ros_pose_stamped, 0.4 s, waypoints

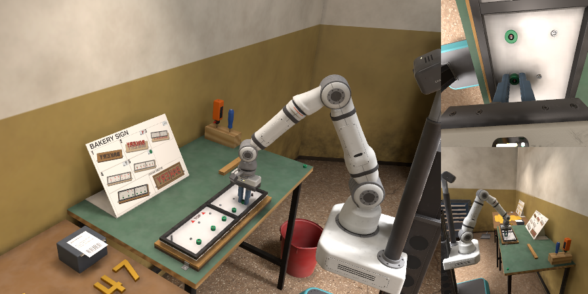R 488 132 869, 0 0 -100, 99 -12 0, 17. Base. Camera 42 1369 1762, 37 -81 -45, -90 -44 6
pose: {position: {x: 0.4884, y: 0.1321, z: 0.8690}, orientation: {x: 0.748, y: 0.664, z: 0.000, w: 0.001}}
gripper: {position: 0.0168}
base: {forward: 0.0000, left: 0.0000, turn_left: 0.000}

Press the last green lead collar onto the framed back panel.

pose: {position: {x: 0.4877, y: 0.1319, z: 0.8689}, orientation: {x: 0.744, y: 0.668, z: -0.001, w: 0.004}}
gripper: {position: 0.0318}
